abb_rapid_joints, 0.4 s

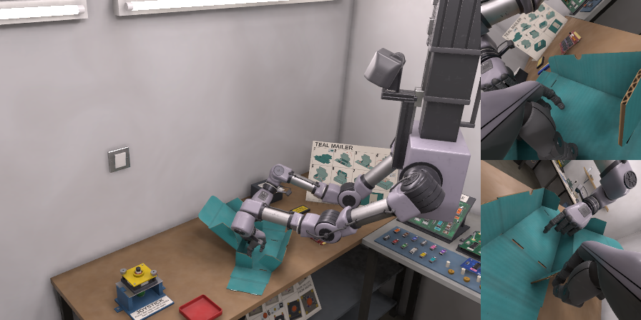R joints 33 -1 75 37 -84 -84, 632 -153 56, 32 3 -95, 12 99 7, 0, tips 13 37 124, 20 46 124, 5 44 69, -11 41 61, -27 39 55. L joints 45 -14 47 29 -92 -101, 592 28 18, 13 -6 -99, 32 95 -2, 42, tips 16 -7 124, 24 -85 125, 5 -43 68, -11 -40 60, -27 -38 54. Torso joints 539. Base. Camera 226 1564 1119, 25 -88 -40, -96 -28 2
T_ROB_R: MoveAbsJ [32.9,-1.0,74.7,37.3,-84.1,-84.1], vmax, fine, tool0;
T_ROB_R: g_MoveTo 0.0;
T_ROB_R: Set_thumb [13.2,37.4,123.7];
T_ROB_R: Set_index [20.3,46.4,124.2];
T_ROB_R: Set_middle [5.0,43.9,68.5];
T_ROB_R: Set_ring [-11.5,40.9,60.8];
T_ROB_R: Set_little [-27.3,38.5,55.2];
T_ROB_L: MoveAbsJ [44.7,-13.6,47.1,29.2,-91.5,-100.8], vmax, fine, tool0;
T_ROB_L: g_MoveTo 41.7;
T_ROB_L: Set_thumb [16.0,-7.4,124.1];
T_ROB_L: Set_index [23.9,-84.9,125.5];
T_ROB_L: Set_middle [5.0,-43.3,67.8];
T_ROB_L: Set_ring [-11.4,-40.1,59.9];
T_ROB_L: Set_little [-27.2,-38.0,54.3];
Set_torso [538.9];
Set_base [0.0,0.0,0.0];

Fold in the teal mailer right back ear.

T_ROB_R: MoveAbsJ [30.3,-2.9,78.5,43.8,-88.1,-90.6], vmax, fine, tool0;
T_ROB_R: Set_thumb [14.3,42.2,122.3];
T_ROB_R: Set_index [20.3,47.5,124.2];
T_ROB_R: Set_middle [5.0,44.0,68.4];
T_ROB_R: Set_ring [-11.5,41.2,60.4];
T_ROB_R: Set_little [-27.1,38.8,55.5];
T_ROB_L: MoveAbsJ [43.9,-13.4,45.2,29.4,-89.6,-102.5], vmax, fine, tool0;
T_ROB_L: g_MoveTo 27.6;
T_ROB_L: Set_thumb [14.9,-12.7,124.0];
T_ROB_L: Set_index [22.9,-79.8,125.4];
T_ROB_L: Set_middle [5.0,-44.3,65.3];
T_ROB_L: Set_ring [-11.5,-41.7,58.4];
T_ROB_L: Set_little [-27.2,-38.9,52.6];
Set_torso [537.6];
